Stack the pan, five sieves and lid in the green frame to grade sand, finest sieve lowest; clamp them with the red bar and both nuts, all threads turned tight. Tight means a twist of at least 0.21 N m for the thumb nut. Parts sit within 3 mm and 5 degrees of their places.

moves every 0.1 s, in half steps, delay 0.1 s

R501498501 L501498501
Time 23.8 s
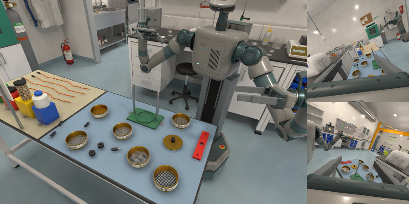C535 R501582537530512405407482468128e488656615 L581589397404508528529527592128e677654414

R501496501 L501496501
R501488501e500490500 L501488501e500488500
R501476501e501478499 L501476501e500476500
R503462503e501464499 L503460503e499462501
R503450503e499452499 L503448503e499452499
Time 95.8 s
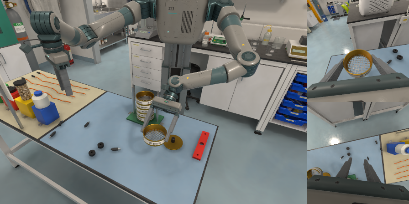C535 R411599408500600500433500574048e413562488 L502639388461556427412501547104e610578445

L455434623500504500500
L455436623
L455438626
L456442627
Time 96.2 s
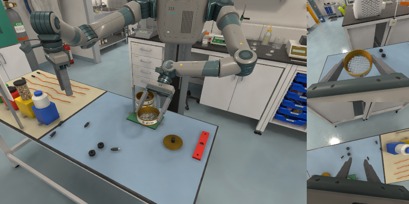C535 R411599408500600500433500574048e413562488 L494628408459556428413500550104e605577445

L459446630
L465454633
L470464633
L482480622
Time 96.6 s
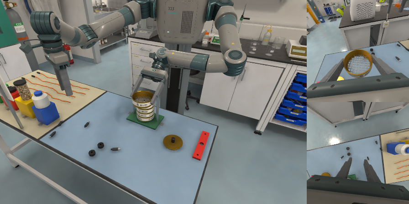C535 R411599408500600500433500574048e413562488 L487620429459556428413500550104e593578446

L494498606
L506516584
L517530566499502501500
L522538553
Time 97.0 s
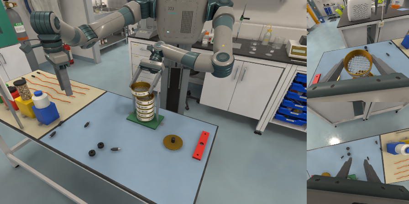C535 R411599408500600500433500574048e413562488 L484618447459556428413501550104e583582449

L525540548
L522536542
L521532538
L513520526
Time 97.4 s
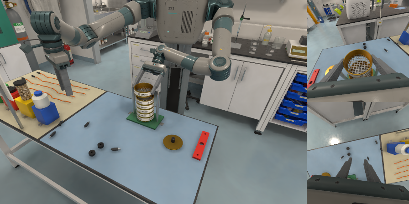C535 R411599408500600500433500574048e413562488 L488625455458556428414500551104e583588452

hold
hold
hold
hold
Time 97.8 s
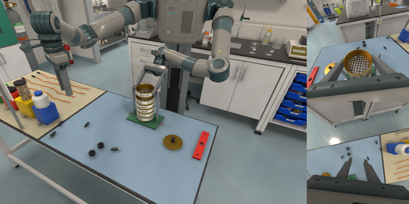C535 R411599408500600500433500574048e413562488 L489628458458556428414500551104e583591454

L503504503
L503510503
L504518504
L503520503
L503520503
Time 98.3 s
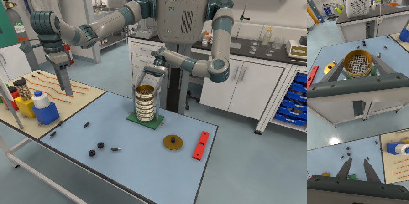C535 R411599408500600500433500574048e413562488 L489630458458556428414500550104e583591454

L503518503
L504512502
hold
hold
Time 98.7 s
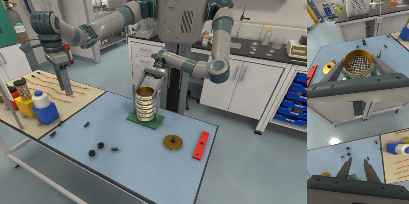C535 R411599408500600500433500574048e413562488 L489633458458556428414500551104e584593455

L504502502500500500510
L504502502500500500509
hold
L501498501
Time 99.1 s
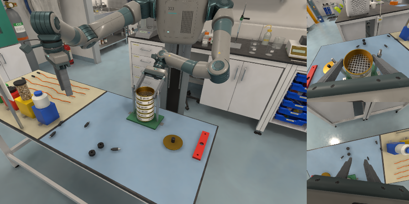C535 R411599408500600500433500574048e413562488 L489633458458556428414500550113e584593455

L501494501
L501478501
L501458501
L503440503
L503430503
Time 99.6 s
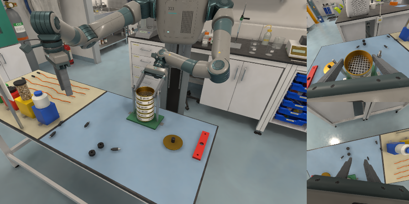C535 R411599408500600500433500574048e413562488 L489631458458556428414500551113e584592454

L503426503
L503426497500500500460
L510434488500500500460
L521442473500502500460
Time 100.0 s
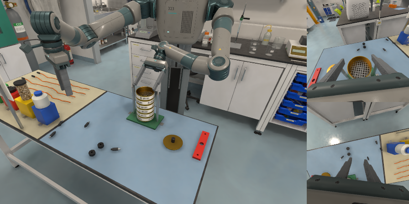C535 R411599408500600500433500574048e413562488 L489619458458556428414500551092e582587452

L538462446499504501477
L553482424499508501500
L566506407499508501500
L572522398499508501500
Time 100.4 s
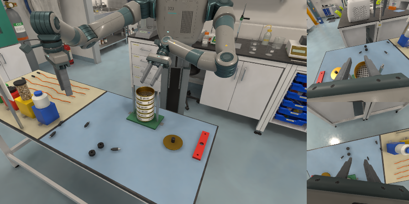C535 R411599408500600500433500574048e413562488 L494612451457556429415500552050e590580447

L578538399
L582550403501502499500
L587566417506494497500
L589578434510486493500
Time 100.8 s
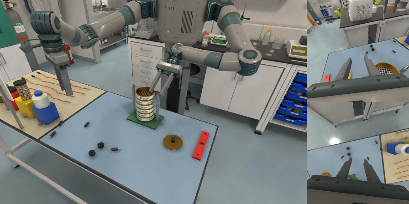C535 R411599408500600500433500574048e413562488 L506618434454555431417500555050e613576445

L590594453512486495500
L586604467509490495500
L584614477507492496500
L579616482506494497500
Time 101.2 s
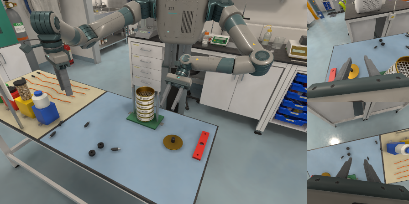C535 R411599408500600500433500574048e413562488 L520632424461561431413500550050e628579449

L567616487506494497500
L554612491506494497500
L534592496e510534523
L520570498e501526516
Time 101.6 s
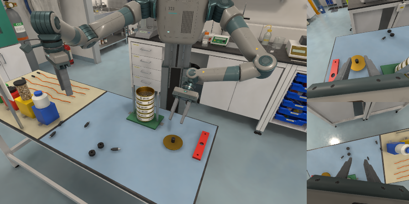C535 R411599408500600500433500574048e413562488 L532652421464564432411500546050e637586455

L508540500
hold
hold
hold
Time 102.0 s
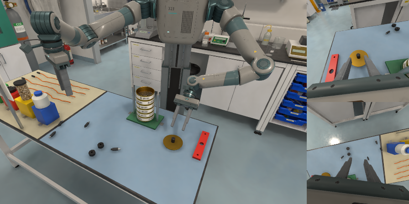C535 R411599408500600500433500574048e413562488 L534661420465564432411500546050e637589457

hold
L492514486
L483530470
L476542454
L475546449
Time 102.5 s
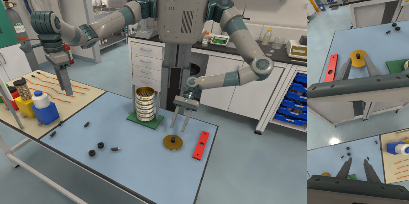C535 R411599408500600500433500574048e413562488 L533663419465564432411500546050e636590457

L476542454
L480536461
L488522475
L495510488
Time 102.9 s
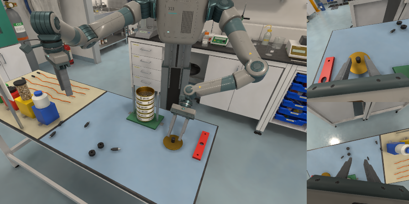C535 R411599408500600500433500574048e413562488 L529671410465565432411500546050e630592457

hold
hold
hold
L501498501500500500460
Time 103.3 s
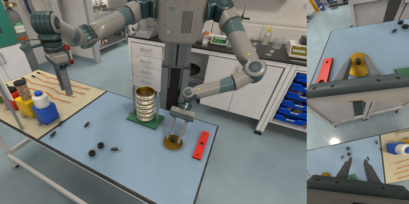C535 R411599408500600500433500574048e413562488 L528672409465564432411500546050e629593457

L501498501500500500460
L501498501500500500468
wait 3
L501476501
L500452503
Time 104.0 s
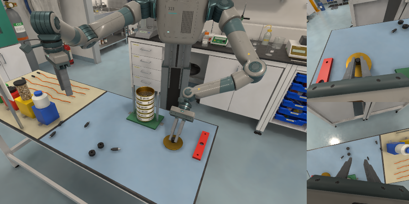C535 R411599408500600500433500574048e413562488 L528673409465565432411500546019e628593457

L494416508500504500500
L487394515500506500500
L476378524500510500500
L468374530500512500500
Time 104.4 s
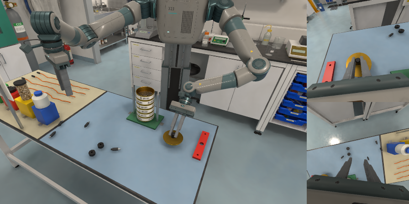C535 R411599408500600500433500574048e413562488 L527662410464565433412500547019e630587454

L460372537500516500500e490426463
L456374541500518500500e485422463
L451376545499520501500
L448378547500522500500
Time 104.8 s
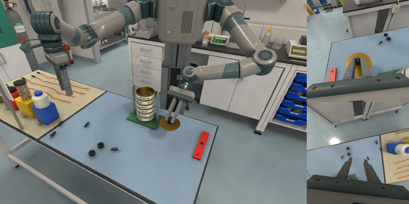C535 R411599408500600500433500574048e413562488 L521641415459565436416500554019e630576448

L447382552500526500500
L444384557500528500500
L443392566500526500500
L440402577500524500500
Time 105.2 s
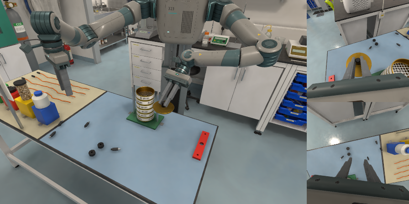C535 R411599408500600500433500574048e413562488 L512622423451565442424500565019e626563443

L440418591500518500500
L438438604500514500500
L439460613500512500500
L438480616499510501500
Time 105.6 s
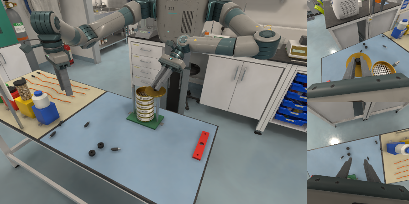C535 R411599408500600500433500574048e413562488 L501608436444565448432500573019e616554439

L446504610499508501500
L455526593500506500500
L470548565500504500500
L486564540500504500500
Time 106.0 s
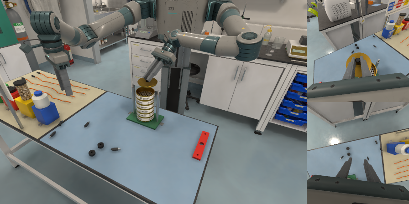C535 R411599408500600500433500574048e413562488 L491607454442564451436500577019e599558439

L495564521
L501554510
L501532504
L503516503
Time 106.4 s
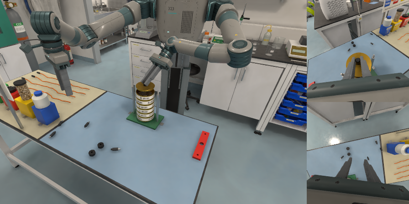C535 R411599408500600500433500574048e413562488 L489617459441564452437500578019e596566441

hold
hold
hold
hold
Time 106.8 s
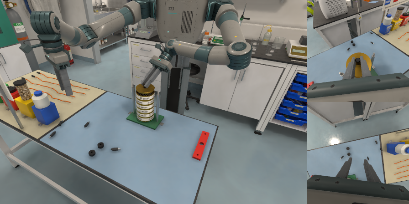C535 R411599408500600500433500574048e413562488 L489620459441565452437500578019e596568442

L501502501
L501508501
L501516504
L503520503
L503520503
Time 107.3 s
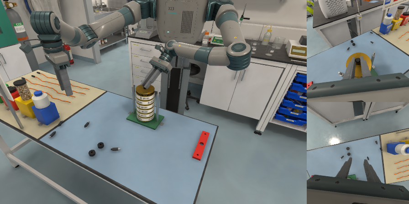C535 R411599408500600500433500574048e413562488 L489621459441565452437500578019e596569442

L503518503
L503512503
hold
hold
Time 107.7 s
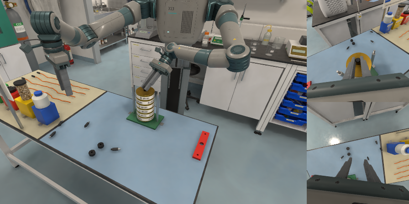C535 R411599408500600500433500574048e413562488 L489625459441564452437500578019e597571443

hold
L501500501500500500526
hold
hold
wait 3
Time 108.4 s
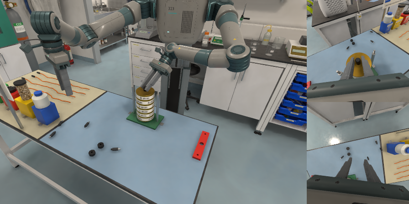C535 R411599408500600500433500574048e413562488 L489625459441565452437500578042e597571443

hold
hold
L504486502
L504466502
L501452499501498501525
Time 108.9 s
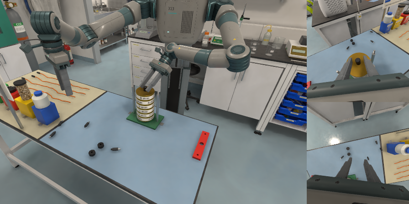C535 R411599408500600500433500574048e413562488 L489624459441565452437500578045e597571443

L500448494504494504500
L499458482510484507500
L500470465518470513500
L502484449522460518500
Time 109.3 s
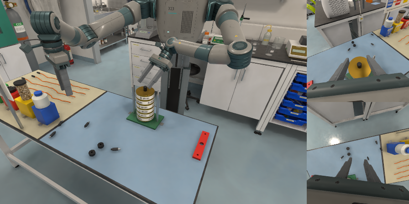C535 R411599408500600500433500574048e413562488 L489616457441565451433496574070e596567441

L504492442526454522500
L508496435527448524500
L513500431531444525500
L520502422536434530500
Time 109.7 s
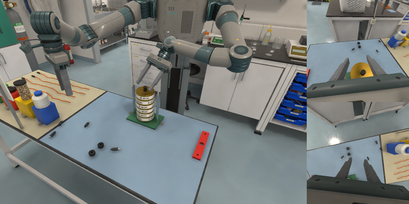C535 R411599408500600500433500574048e413562488 L489615447447566446418477552070e598572443

L532508408542422534500
L544516400546412539500
L557524396549406539500
L568532400548404537500
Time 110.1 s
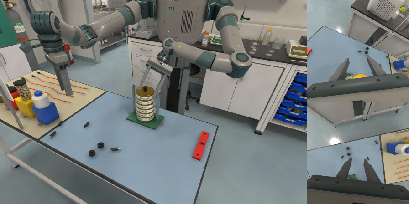C535 R411599408500600500433500574048e413562488 L494617432459571442412453504070e601581446

L579538406548402537500
L589546413547402536500
L597552422545400534500
L603558432544400533500
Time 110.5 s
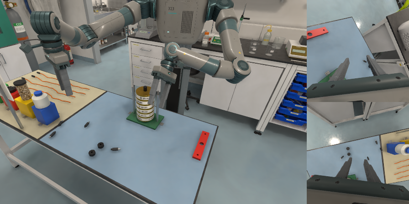C535 R411599408500600500433500574048e413562488 L507624416475580446439443445070e605591452

L611566441544398530500
L615570451541398527500
L619574461541398524500
L620576474539400521500
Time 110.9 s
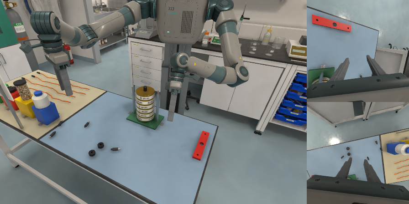C535 R411599408500600500433500574048e413562488 L525635406489590457492456410070e609600458

L621578484539402519500
L621578495539404516500
L623580504539404513500
L618578513536408510500
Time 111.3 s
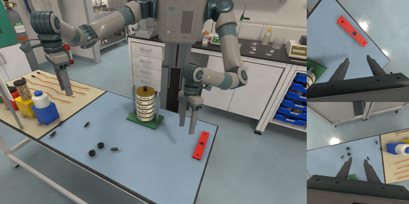C535 R411599408500600500433500574048e413562488 L544648403498597476547480414070e613608464

L614574520534412507500
L595562524529424505500
L574548522524442502500
L549530518514462501500
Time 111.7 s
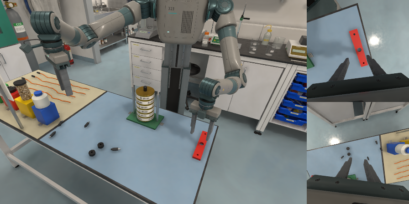C535 R411599408500600500433500574048e413562488 L562660406500600495583498445070e617614471

L526516511507480499500
hold
hold
hold
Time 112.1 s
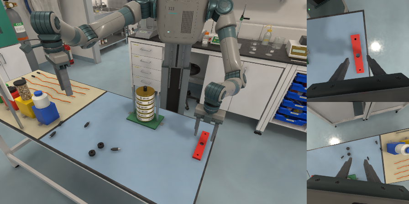C535 R411599408500600500433500574048e413562488 L566663408500600500590500456070e618615473

hold
L503518503
L503538503
L504558504
L503564503
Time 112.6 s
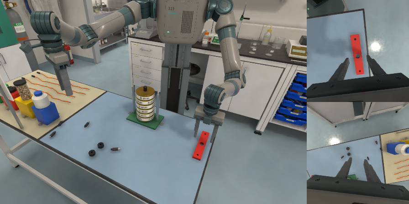C535 R411599408500600500433500574048e413562488 L567667408500600500590500456070e618616474

L503560503
L501550501
L501532501
hold
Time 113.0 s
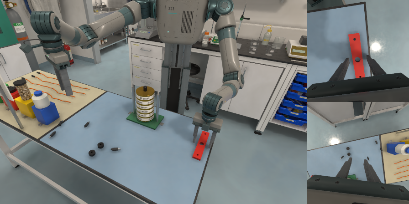C535 R411599408500600500433500574048e413562488 L567677408500600500589500455070e617618476

hold
hold
L503498503500500500460
L503498503500500500460
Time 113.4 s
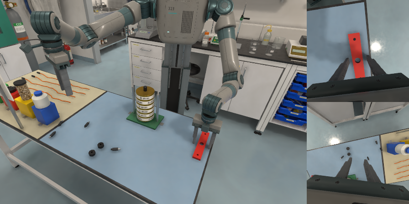C535 R411599408500600500433500574048e413562488 L567678408500600500589500455070e617618477

L501498501500500500460
L501498501500500500461
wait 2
L501474501501502501500
L497452500501504501500
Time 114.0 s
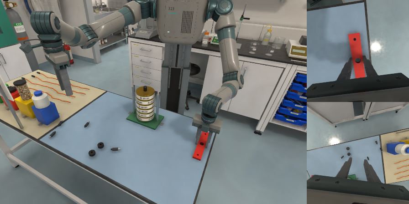C535 R411599408500600500433500574048e413562488 L567678408501600500589500455039e617619477

L480430494500514500500
L459426491500524500500
L428432484500536500500
L407446479500542500500
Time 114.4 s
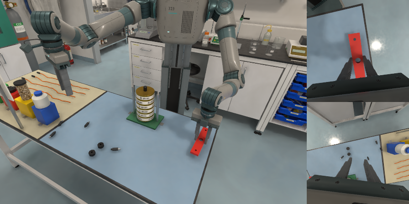C535 R411599408500600500433500574048e413562488 L563668407500600500585500448039e616616473

L391462476500546500500
L379474475500546500500
L373480481499546501500
L372482488499546501500
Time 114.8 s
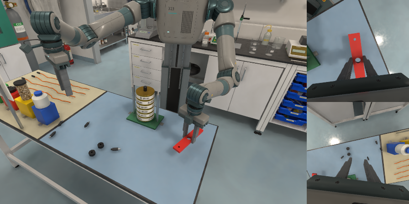C535 R411599408500600500433500574048e413562488 L544662403501600501569500427039e604609465

L383474494499546501500
L398462499499548501500
L413446506499548501500
L424436518499548501500
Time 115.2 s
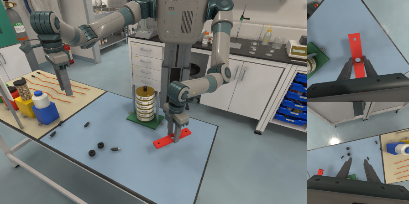C535 R411599408500600500433500574048e413562488 L525658401501600501547500412039e588601460

L432424535499548501500
L436418551501546501500
L441412568501546501500e475468485
L446408583501544501500e490456474
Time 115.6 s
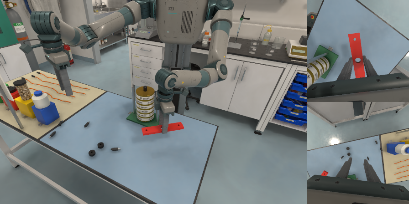C535 R411599408500600500433500574048e413562488 L513646406500600500521500402039e581595457

L449408593500542500500e503442465
L456410600500538500500e506428456
L462414606503536500500e505418455
L464416609503534500500e500410456
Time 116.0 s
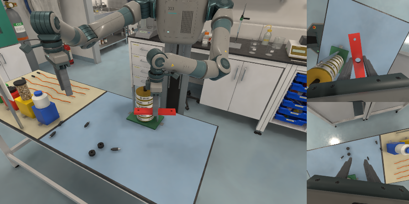C535 R411599408500600500433500574048e413562488 L504631421500600498497498400039e581588453

L466418610504534499500e493400457
L466420613503534500500e483392461
L468424616503534500500e479384465
L470430618503534500500e474380472
